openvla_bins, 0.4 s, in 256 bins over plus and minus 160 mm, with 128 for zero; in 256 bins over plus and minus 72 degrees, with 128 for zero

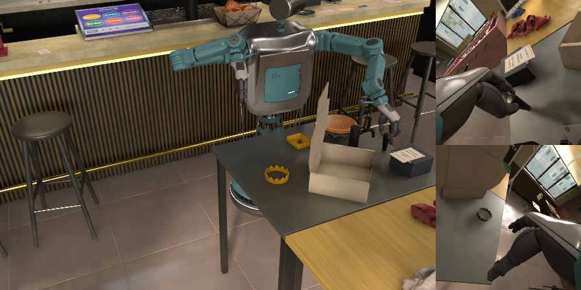R 106 -221 1818, 3 86 50, 6 50 -86, 96, tips 15 -12 123, 21 106 124, 4 106 125. L 734 -47 1833, 4 86 50, -71 -33 62, 20, tips 16 -29 124, 24 -63 125, 6 -64 125. Base. Camera 997, -3 -86 -50

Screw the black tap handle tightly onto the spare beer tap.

128 128 128 128 128 128 255 128 128 128 128 128 128 128 128 128 128 115 120 128 128 128 12 128 126 127 127 129 128 128 130 127 128 128 128
